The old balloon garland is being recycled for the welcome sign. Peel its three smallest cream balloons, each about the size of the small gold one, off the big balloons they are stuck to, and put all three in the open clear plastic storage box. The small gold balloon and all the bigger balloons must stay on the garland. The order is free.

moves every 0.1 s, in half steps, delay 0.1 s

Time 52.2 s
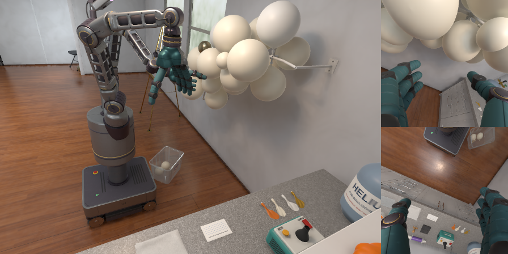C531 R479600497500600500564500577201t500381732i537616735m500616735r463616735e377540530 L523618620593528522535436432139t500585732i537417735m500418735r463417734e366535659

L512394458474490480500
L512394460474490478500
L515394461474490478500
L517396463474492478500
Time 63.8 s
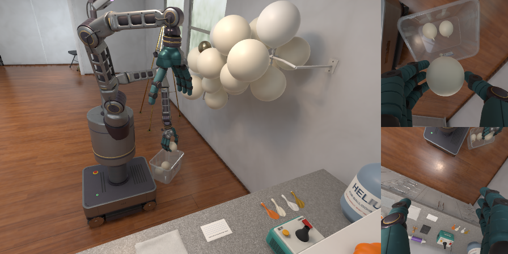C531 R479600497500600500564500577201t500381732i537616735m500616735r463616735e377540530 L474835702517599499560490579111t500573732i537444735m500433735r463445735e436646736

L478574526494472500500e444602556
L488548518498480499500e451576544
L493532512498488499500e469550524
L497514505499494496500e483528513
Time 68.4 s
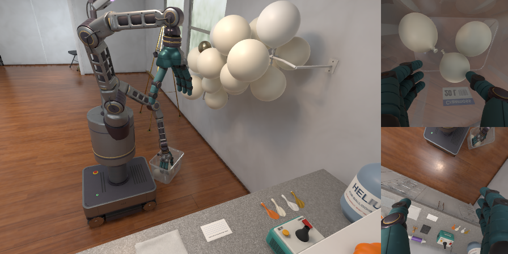C531 R479600497500600500564500577201t500381732i537616735m500616735r463616735e377540530 L469913701517598498541494591129t500580732i537423735m500423735r463424735e424721716

L500484500t500503500i500496500m500497500r500496500
L500466500
L499444502i500497500
L498426500
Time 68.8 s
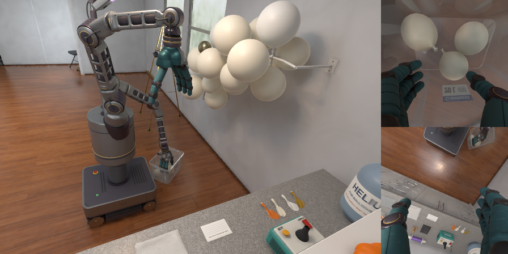C531 R479600497500600500564500577201t500381732i537616735m500616735r463616735e377540530 L470909701518598499541494591133t500582732i537420735m500421735r463420735e423719719

L500404500
L500392498t500502500i500498500m500498500r500498500
L498386500t500507500i500492500m500492500r500492500e522400546
L498388499t500513500i500487500m500487500r500487500e525396535
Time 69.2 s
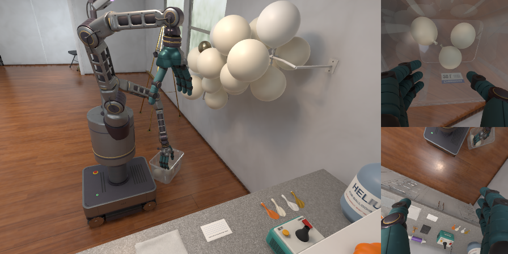C531 R479600497500600500564500577201t500381732i537616735m500616735r463616735e377540530 L470889701518598500541493591136t500583732i537419735m500419735r463419735e422704734

L498386500t500517500i500484500m500483500r500484500e524396529
L498386500t500514500i500483500m500483500r500483500e521396524
L498386500t500519500i500485500m500485500r500485500
L498386499t500520499i500489500m500489500r500489500
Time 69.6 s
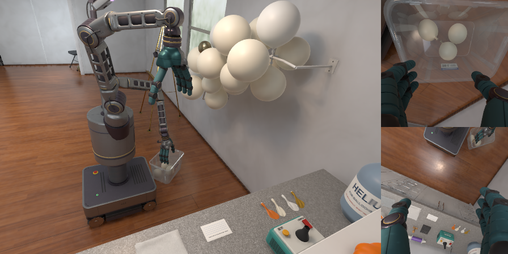C531 R479600497500600500564500577201t500381732i537616735m500616735r463616735e377540530 L470864701519598499541493591173t500600732i537399735m500399735r463399735e424683744

L498388499t500512501i500487500m500487500r500487500
L500388500e518388499
L498400500t500505500
L498414500t500504499i500499500m500499500r500499500
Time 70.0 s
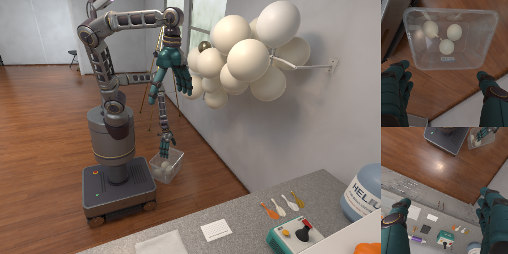C531 R479600497500600500564500577201t500381732i537616735m500616735r463616735e377540530 L470841701519598499541493591202t500616733i537384735m500384735r463384735e424662748

L498438500
L498458500
L498480499
L499492502
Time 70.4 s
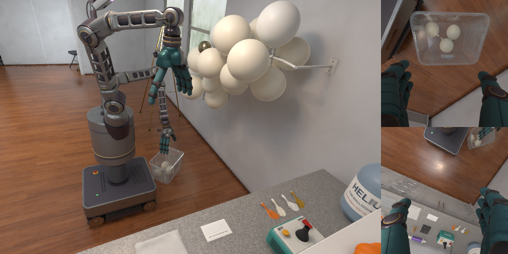C531 R479600497500600500564500577201t500381732i537616735m500616735r463616735e377540530 L470830701518598498541494591202t500619732i537383735m500383735r463383735e424648749

hold
hold
hold
hold
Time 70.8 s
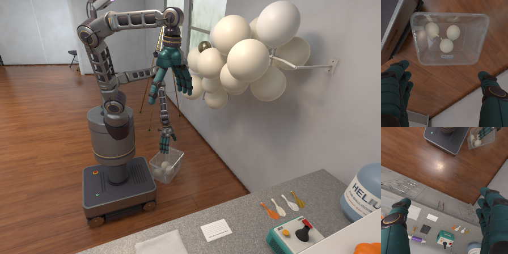C531 R479600497500600500564500577201t500381732i537616735m500616735r463616735e377540530 L470829701517598498541494591202t500619732i537383735m500383735r463383735e425647748

hold
hold
hold
hold
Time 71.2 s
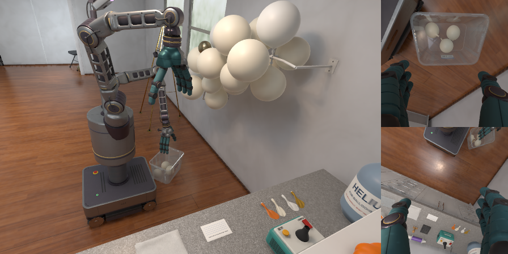C531 R479600497500600500564500577201t500381732i537616735m500616735r463616735e377540530 L470829701517598499541494591202t500619732i537383735m500383735r463383735e425647748

hold
hold
hold
hold
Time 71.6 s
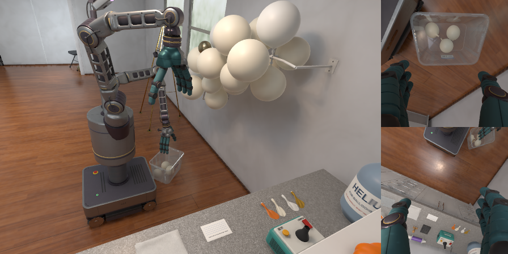C531 R479600497500600500564500577201t500381732i537616735m500616735r463616735e377540530 L470829701517598499541494591202t500619732i537383735m500383735r463383735e425647748

done
